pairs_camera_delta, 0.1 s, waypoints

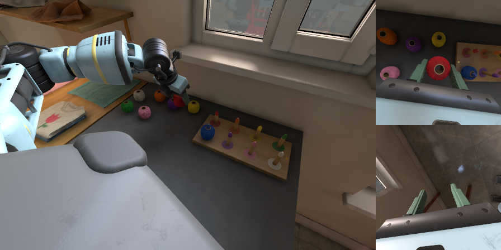R 393 585 280, 34 37 86, -64 77 -7, 60. L -28 -102 628, 27 40 88, 79 43 -44, 53. Base. Head 46 46. Camera 1263, 0 -70 -72

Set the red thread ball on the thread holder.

R: position x=-1 y=+0 z=+0 rotation rx=+0.3 ry=+0.2 rz=-0.1 | L: position x=+31 y=+2 z=-2 rotation rx=+0.5 ry=+4.5 rz=+4.7 grip=-3 | base forward=+0 left=+0 turn_left=+0.0 | head pan=-0.4 tilt=+0.1
